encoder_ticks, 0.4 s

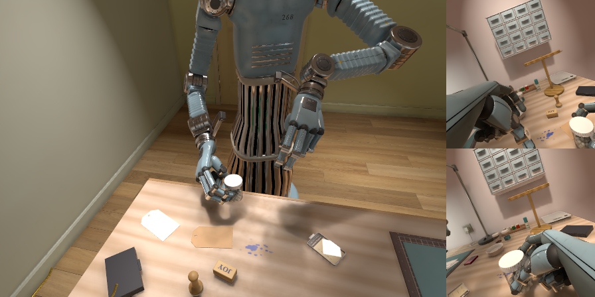R joints -8 18 -1 101 -145 19 -133, 517 -224 87, 44 74 -51, 87 -50 2, 38, tips 14 65 127, 27 119 128, 7 119 128, -10 64 58, -22 62 51. L joints 57 36 -68 108 13 -53 84, 543 -98 202, 3 -34 -94, -94 32 -15, 65, tips 17 -49 128, 26 -130 128, 7 -130 127, -9 -63 71, -21 -60 62. Torso joints 431. Camera 1007 -287 591, -80 8 -60, 13 99 -5
1962,2249,2040,3195,397,2262,537,38,14,65,127,27,119,128,7,119,128,-10,64,58,-22,62,51,2702,2460,1279,3272,2196,1442,3004,65,17,-49,128,26,-130,128,7,-130,127,-9,-63,71,-21,-60,62,431

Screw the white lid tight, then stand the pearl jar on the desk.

1921,2310,2021,3122,456,2129,539,23,18,89,122,24,99,125,6,99,123,-10,64,58,-21,62,51,2604,2466,1342,3349,2076,1339,3134,65,17,-48,128,25,-130,128,6,-130,127,-10,-63,71,-20,-61,62,431
